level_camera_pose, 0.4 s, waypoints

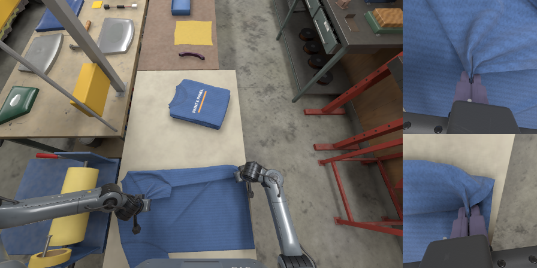R 208 868 88, 0 100 0, 97 0 26, 6. L -272 843 -44, 0 100 0, 100 0 1, 5. Base. Head 0 69. Camera 901, 0 93 36, 100 0 0
R552717272500600500597500526006 L432711239500600500600500501005 B500500500 E500500

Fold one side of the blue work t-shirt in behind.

R552718271500600500596500527007 L432714237500600500600500501002
